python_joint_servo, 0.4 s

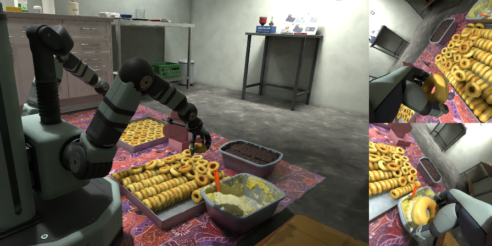R joints 165 20 3 115 13 -13 -21, 506 -260 378, 0 0 -100, 100 8 0, 61, tips 13 2 105, 18 76 106, 3 76 105, -10 72 102. L joints 163 -2 -18 116 -19 -11 -10, 504 255 378, 1 0 -100, -100 9 -1, 60, tips 12 -3 104, 18 -76 105, 3 -76 105, -11 -70 102. Torso joints 18. Base. Camera -311 -933 834, 70 64 -31, 69 -73 4
right.servo_j([2.887, 0.354, 0.055, 2.012, 0.221, -0.219, -0.359])
right.gripper.move(0.061)
right.move_thumb(0.013, 0.002, 0.105)
right.move_index(0.018, 0.076, 0.106)
right.move_middle(0.003, 0.076, 0.105)
right.move_ring(-0.010, 0.072, 0.102)
left.servo_j([2.842, -0.030, -0.312, 2.022, -0.332, -0.200, -0.173])
left.gripper.move(0.060)
left.move_thumb(0.012, -0.003, 0.104)
left.move_index(0.018, -0.076, 0.105)
left.move_middle(0.003, -0.076, 0.105)
left.move_ring(-0.011, -0.070, 0.102)
torso.move(0.018)
base.move(0.000, 0.000, 0.000)

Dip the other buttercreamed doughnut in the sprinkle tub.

right.gripper.move(0.057)
right.move_thumb(0.013, 0.005, 0.105)
right.move_index(0.018, 0.075, 0.106)
right.move_middle(0.003, 0.075, 0.105)
left.gripper.move(0.057)
left.move_thumb(0.012, -0.004, 0.104)
left.move_index(0.018, -0.074, 0.105)
left.move_middle(0.003, -0.075, 0.105)
base.move(0.002, 0.074, -0.065)
